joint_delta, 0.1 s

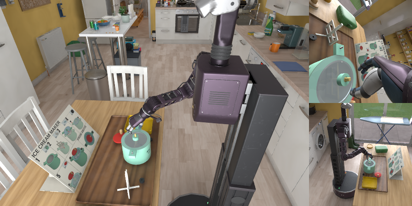R joints 8 40 -39 121 12 -62 3, 419 -139 208, 25 -27 -93, 73 68 0, 47, tips 12 9 105, 20 69 106, 6 69 105, -8 33 55, -18 33 50. Torso joints 849. Base. Camera 164 676 956, 14 -82 -56, -99 -16 -2

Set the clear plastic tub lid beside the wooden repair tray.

R496501497485500522495501t500500500i500501500m500500500r500500500l500500500 B500500500
